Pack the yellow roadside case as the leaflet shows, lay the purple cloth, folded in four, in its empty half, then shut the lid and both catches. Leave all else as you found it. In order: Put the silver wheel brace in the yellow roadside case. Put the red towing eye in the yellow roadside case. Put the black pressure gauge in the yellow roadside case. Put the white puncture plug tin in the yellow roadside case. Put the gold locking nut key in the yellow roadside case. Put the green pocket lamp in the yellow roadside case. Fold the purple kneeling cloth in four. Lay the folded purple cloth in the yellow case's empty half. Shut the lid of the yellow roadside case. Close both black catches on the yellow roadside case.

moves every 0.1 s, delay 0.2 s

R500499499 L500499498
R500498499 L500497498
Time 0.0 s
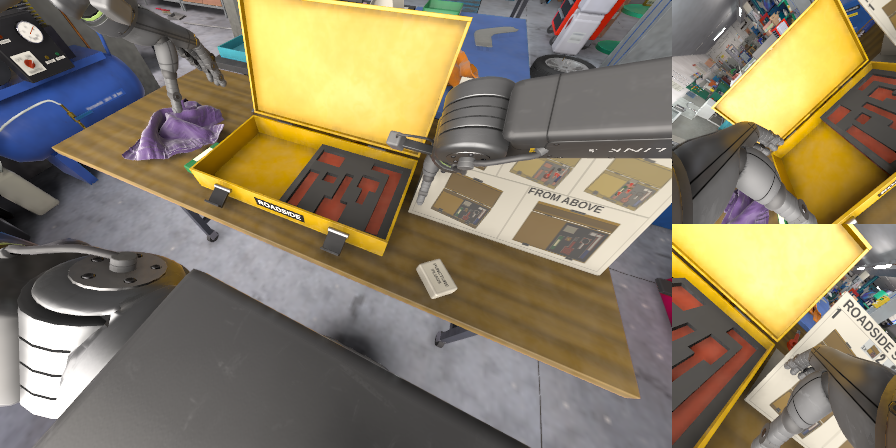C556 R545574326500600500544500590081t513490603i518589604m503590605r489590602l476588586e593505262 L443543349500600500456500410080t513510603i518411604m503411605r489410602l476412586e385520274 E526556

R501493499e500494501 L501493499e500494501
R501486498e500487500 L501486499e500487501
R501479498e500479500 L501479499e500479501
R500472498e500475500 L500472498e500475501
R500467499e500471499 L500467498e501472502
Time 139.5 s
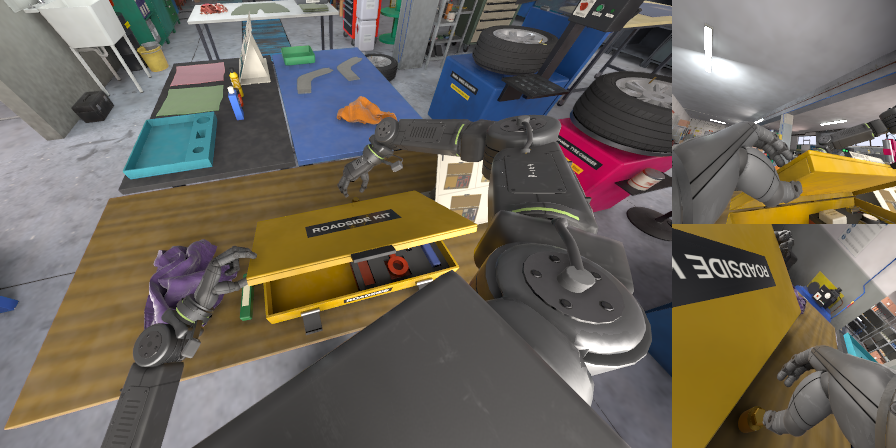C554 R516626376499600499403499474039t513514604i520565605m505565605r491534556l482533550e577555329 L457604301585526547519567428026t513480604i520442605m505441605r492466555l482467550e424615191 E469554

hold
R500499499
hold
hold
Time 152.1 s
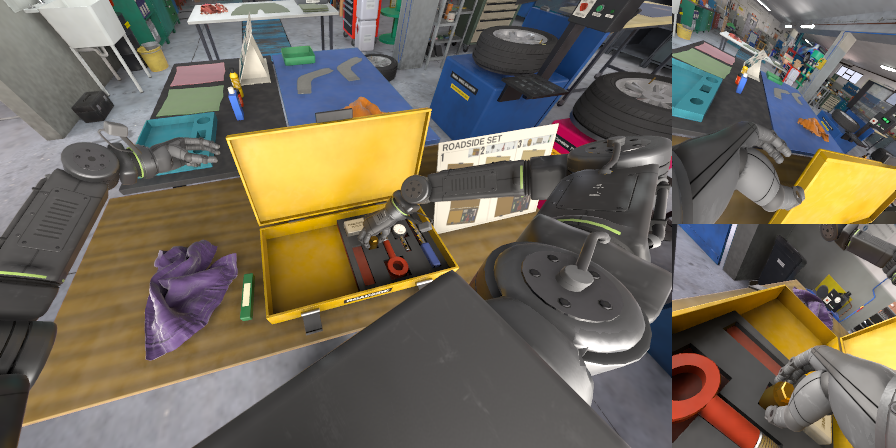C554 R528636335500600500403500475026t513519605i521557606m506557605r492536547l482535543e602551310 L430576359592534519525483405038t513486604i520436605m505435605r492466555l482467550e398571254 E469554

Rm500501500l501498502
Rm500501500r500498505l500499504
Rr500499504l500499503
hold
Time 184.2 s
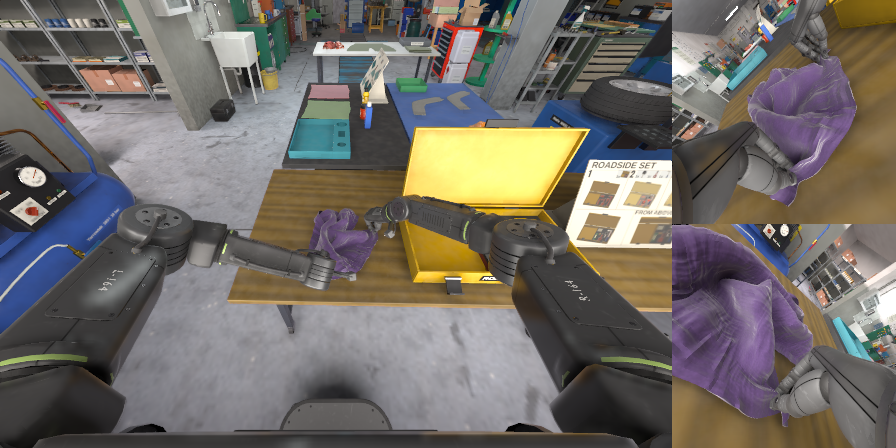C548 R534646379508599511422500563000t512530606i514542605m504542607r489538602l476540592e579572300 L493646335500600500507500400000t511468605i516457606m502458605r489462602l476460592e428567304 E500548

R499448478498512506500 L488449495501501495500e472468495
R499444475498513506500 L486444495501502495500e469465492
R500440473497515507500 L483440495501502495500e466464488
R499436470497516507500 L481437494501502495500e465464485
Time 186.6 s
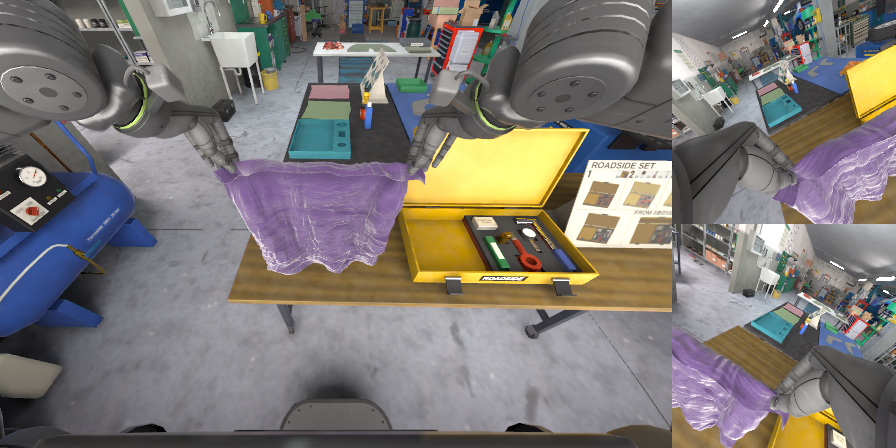C548 R532546326475597506502494600000t513531606i514543605m504542607r489538602l476540592e612517271 L459546327531595504498505400000t511468605i516457606m502459605r489462602l476460592e382527266 E500548

hold
hold
hold
R500499499
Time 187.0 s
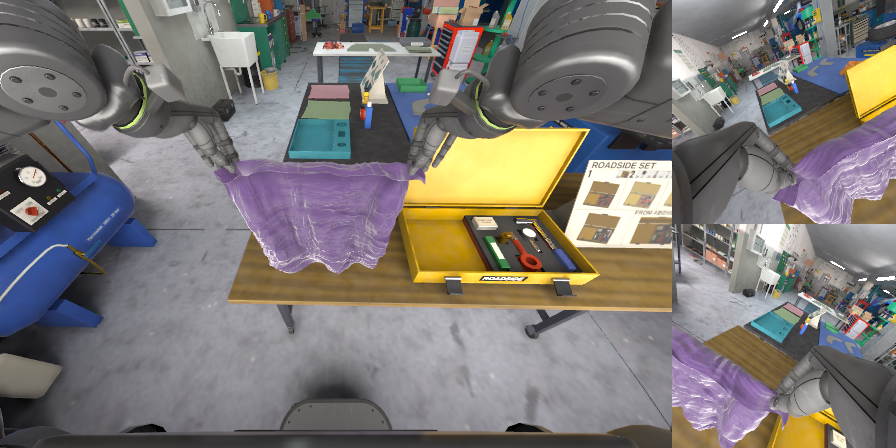C548 R532546326475597506502495600000t513531606i514543605m504542607r489538602l476540592e612517271 L459546327531595504498505400000t511468605i516457606m502459605r489462602l476460592e382527266 E500548

hold
L501499498
hold
hold
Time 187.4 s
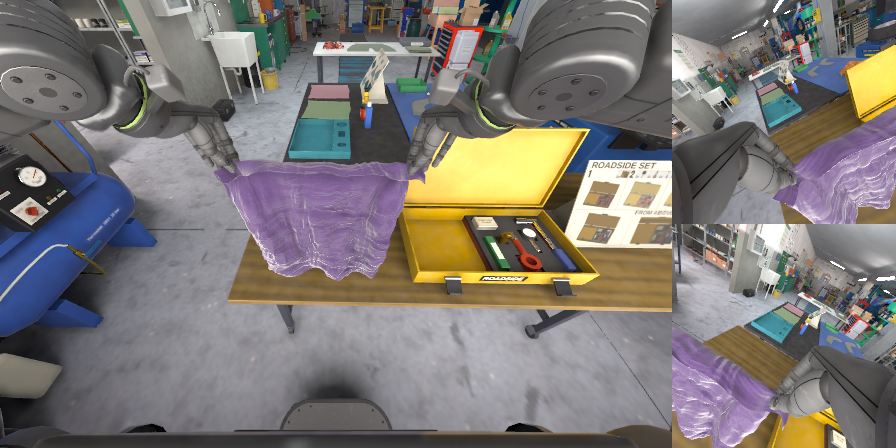C548 R532546326475597506502495600000t513531606i514543605m504542607r489538602l476540592e612517271 L459546327531595504498505400000t511468605i516457606m502459605r489462602l476460592e382527266 E500548

hold
hold
hold
hold
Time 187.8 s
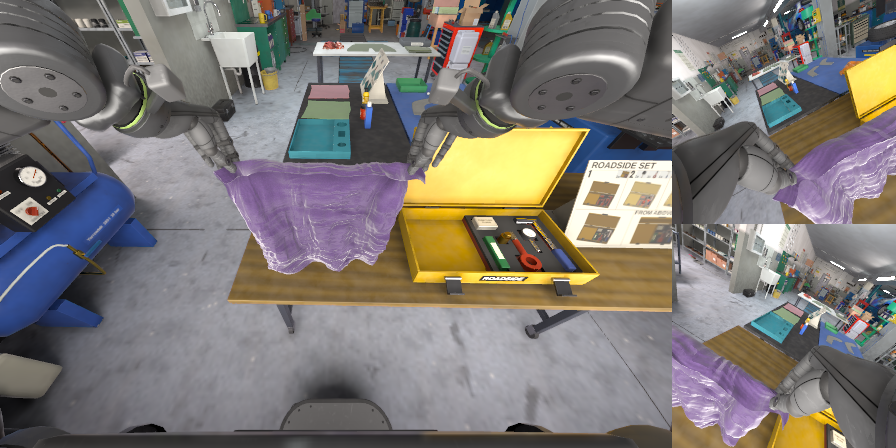C548 R532546326475597506502495600000t513531606i514543605m504542607r489538602l476540592e612517271 L460546327531595504498505400000t511468605i516457606m502459605r489462602l476460592e382527266 E500548

hold
hold
hold
hold
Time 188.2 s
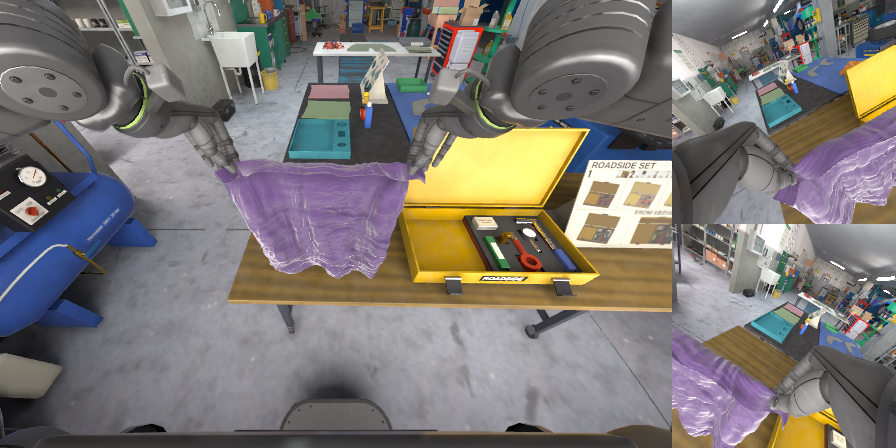C548 R532546326475597506502495600000t513531606i514543605m504542607r489538602l476540592e612517271 L460546327531595504498505400000t511468605i516457606m502459605r489462602l476460592e382527266 E500548

hold
hold
hold
hold
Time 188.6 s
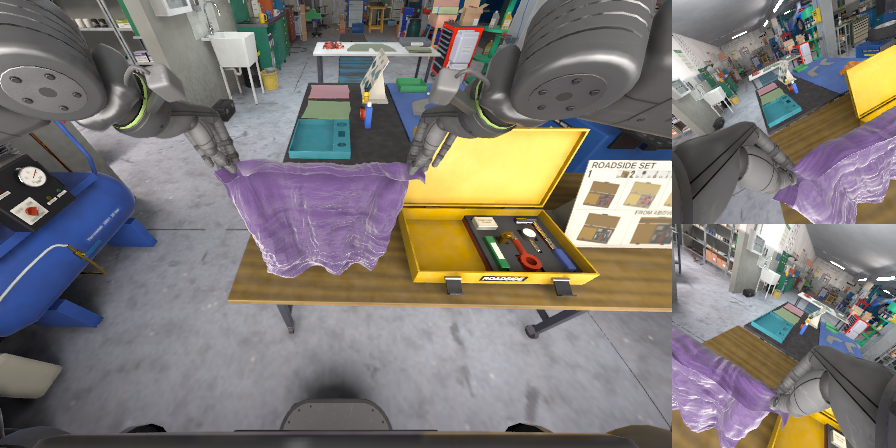C548 R532546326475597506502495600000t513531606i514543605m504542607r489538602l476540592e612517271 L460546327531595504498505400000t511468605i516457606m502459605r489462602l476460592e382527266 E500548

hold
hold
hold
hold
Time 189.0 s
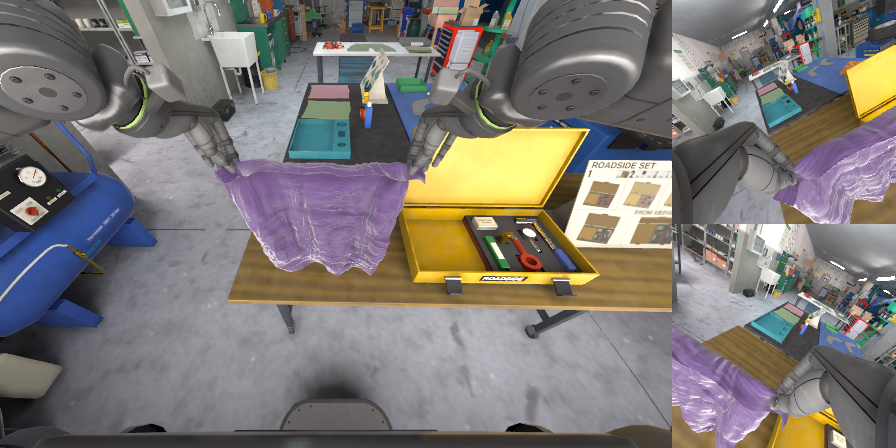C548 R532546326475597506502495600000t513531606i514543605m504542607r489538602l476540592e612517271 L460546327531595504498505400000t511468605i516457606m502459605r489462602l476460592e382527266 E500548

hold
hold
hold
hold
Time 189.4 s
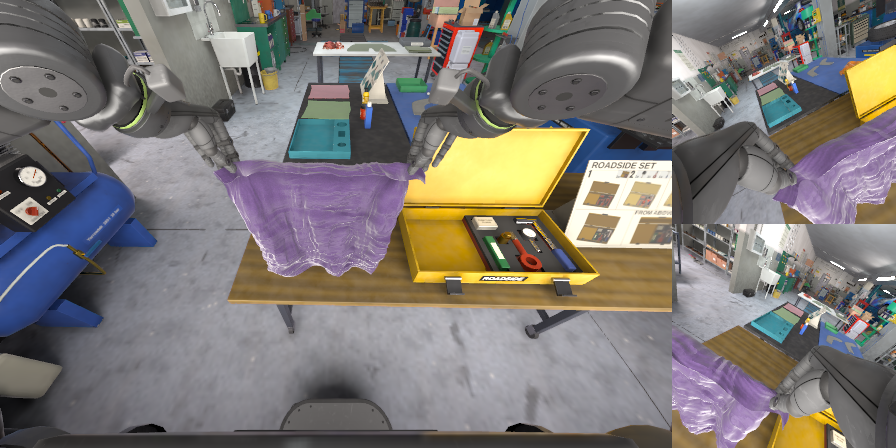C548 R532546326475597506502495600000t513531606i514543605m504542607r489538602l476540592e612517271 L460546327531595504498505400000t511468605i516457606m502459605r489462602l476460592e382527266 E500548

hold
hold
hold
hold
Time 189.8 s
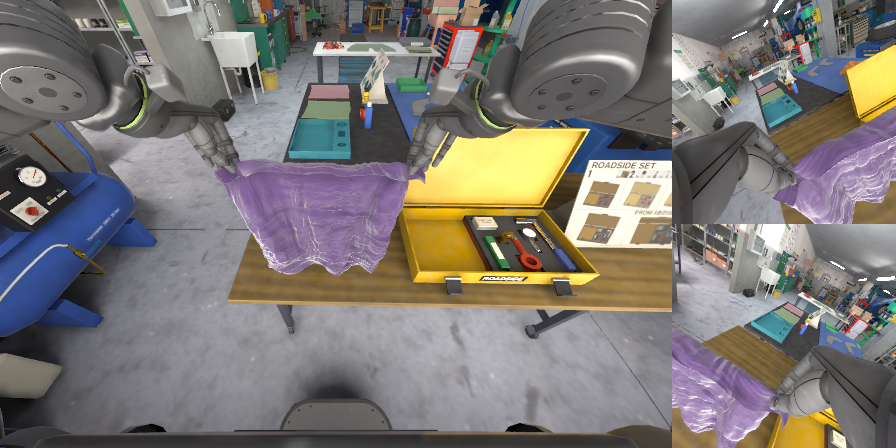C548 R532546326475597506502495600000t513531606i514543605m504542607r489538602l476540592e612517271 L460546327531595504498505400000t511468605i516457606m502459605r489462602l476460592e382527266 E500548

hold
hold
hold
hold
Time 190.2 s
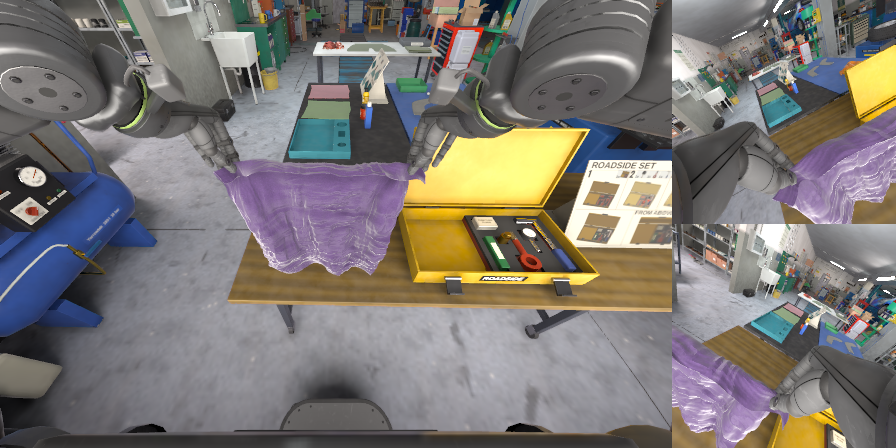C548 R532546326475597506502495600000t513531606i514543605m504542607r489538602l476540592e612517271 L460546327531595504498505400000t511468605i516457606m502459605r489462602l476460592e382527266 E500548

hold
R501503491497500500500e501497496 L499503491498500500500
R501508482493500500500e501493492 L499508482494500500500
R501515467488500500500e503489486 L499515467488500500500e495498488
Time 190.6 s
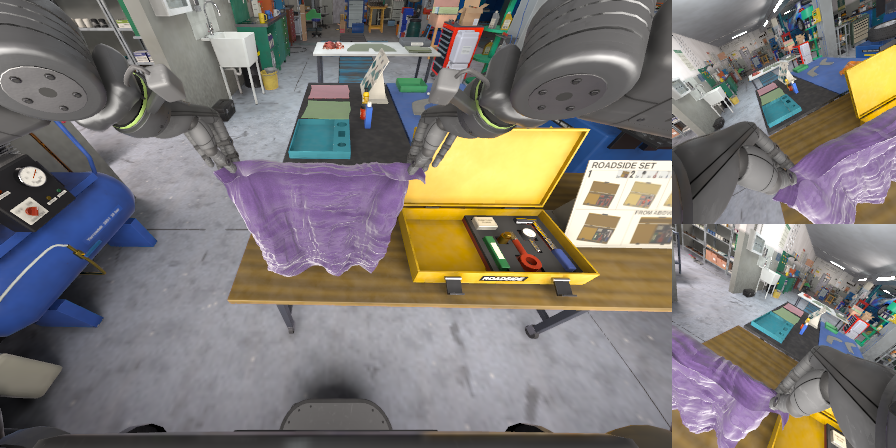C548 R532546326475597506502495600000t513531606i514543605m504542607r489538602l476540592e612517271 L460546327531595504498505400000t511468605i516457606m502459605r489462602l476460592e382527266 E500548

R501523455483501500500e504492486 L499523456483500500500e494496484
R501534450478501501500e506500491 L498534450478500500500e493499483
R501544452475500501500e505509499 L498545452476500500500e494506487
R501557466475500500500e504515508 L499557465475500500500
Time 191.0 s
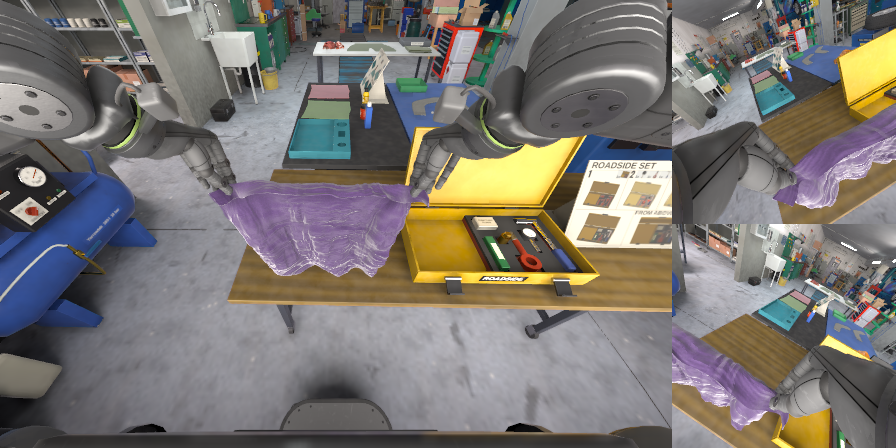C548 R532551315474596493502508600000t513531606i514543605m504542607r489538602l476540592e613514267 L459551317531595492498492400000t511468605i516457606m502459605r489462602l476460592e380527263 E500548

R501565483478500500500 L499565483478500501500
R500566505 L500565505
R500559524497500500500 L500558525496500500500
R501542543511500500500 L500542543510500500500
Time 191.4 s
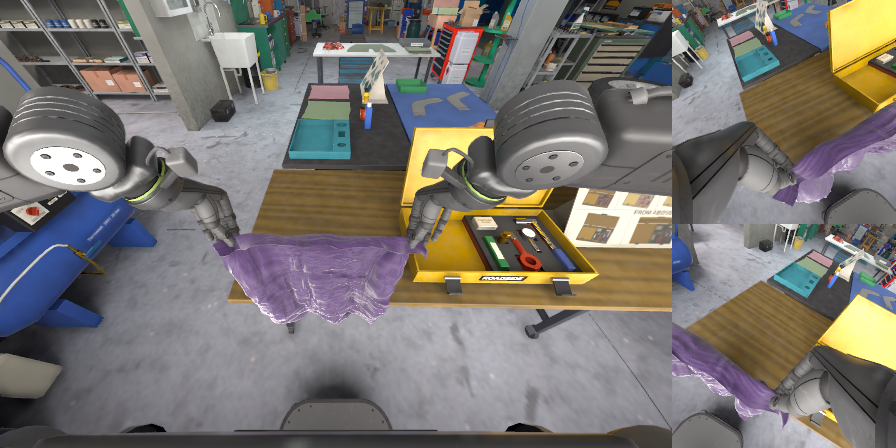C548 R532569305473591468502534594000t513531606i514543605m504542607r489538602l476540592e614518269 L459570306531590468498467406000t511468605i516457606m502458605r489462602l476460592e378530261 E500548

R501526556522500500500 L501526556522500500500
R501514564529500500500 L501515564530500500500
R501510568532500499500 L501510568533500500500
R502511570532500499500 L501511570532500500500
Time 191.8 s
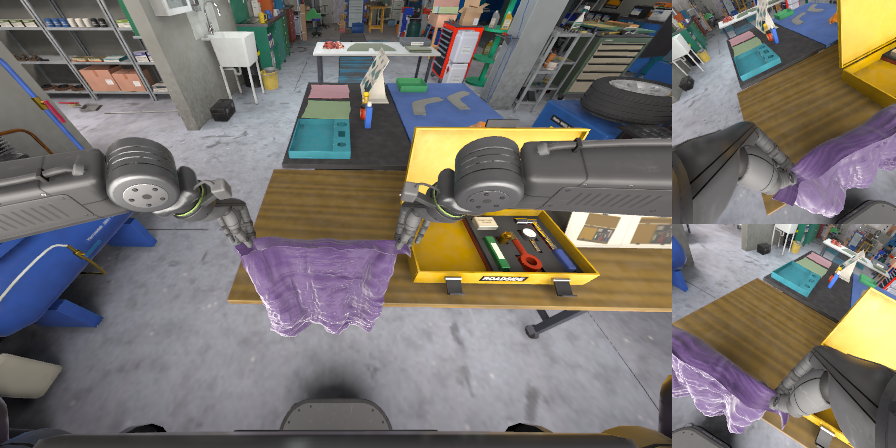C548 R532583319474594478502524597000t513531606i514543605m504542607r489538602l476540592e613524275 L459583320531592476498476403000t511468605i516457606m502458605r489462602l476460592e380535266 E500548

R501515570530500500500 L501514570530500500500
R501519569528500500500e488524522 L501519569528500499500
R501522568526500500500e486527523 L501522568526500499500
R501524568524500500500e482532525 L501524568524500499500
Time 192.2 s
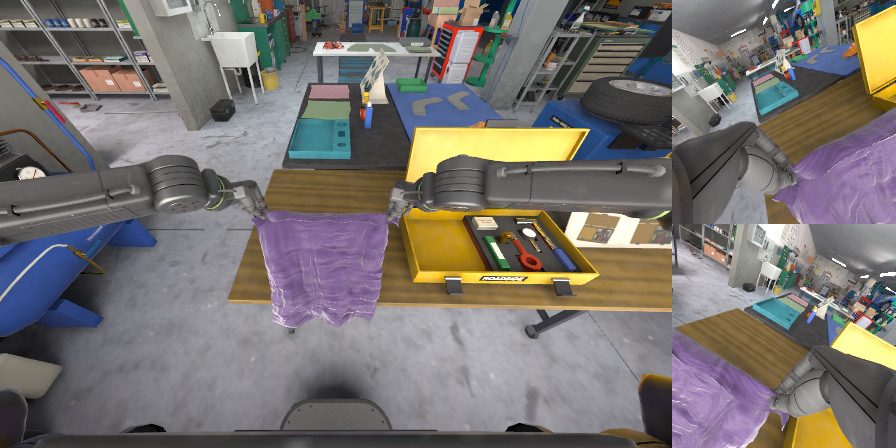C548 R532588343475596509502491600000t513531606i514543605m504542607r489538602l476540592e610530281 L459588344531595508498509400000t511468605i516457606m502458605r489462602l476460592e383538273 E500548

R501526567523500500500e481535524 L501525567523500500500
R501528563521500500500e487526517 L501528563521500500500e524535528
R502531558519500500500e478542521 L501531558519500500500e526539526
R501535548515500500500 L501535548515499500500
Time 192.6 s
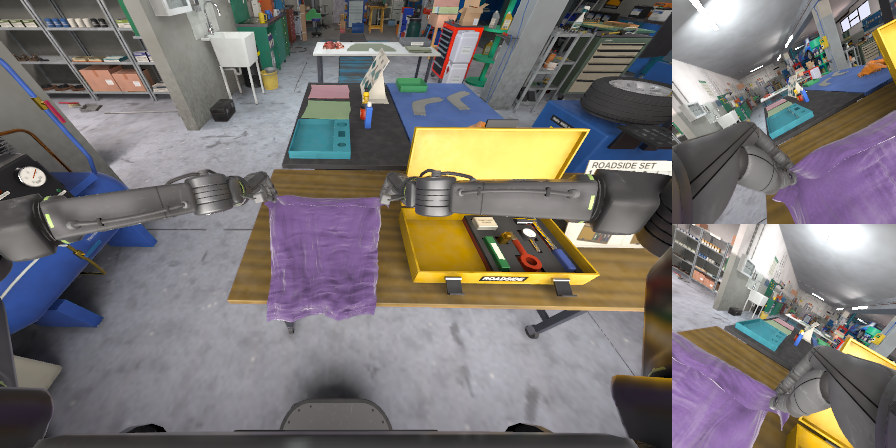C548 R533596365475591533502466594000t513531606i514543605m504542607r489538602l476540592e605539288 L460596367532590531498533406000t511468605i516457606m502458606r489462602l476460592e389546281 E500548

R501538538511501500500 L501538538511499500500
R501535528507501500500 L500534527507499500500
R501528519505501500500 L500528519505500499500
R501517511 L500517511
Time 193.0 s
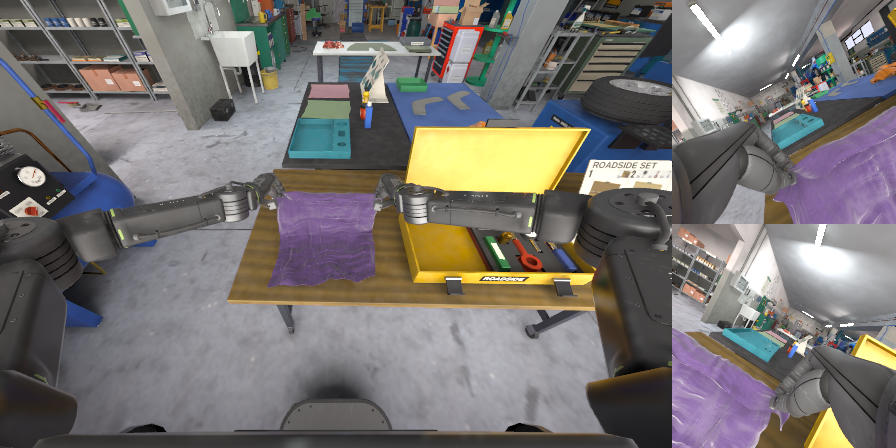C548 R533608381475585546501453588000t513531606i514543605m504542607r489538602l476540592e598552294 L460608382531584544498547412000t511468605i516457606m502458606r489462602l476460592e396558288 E500548

hold
hold
hold
L500499499
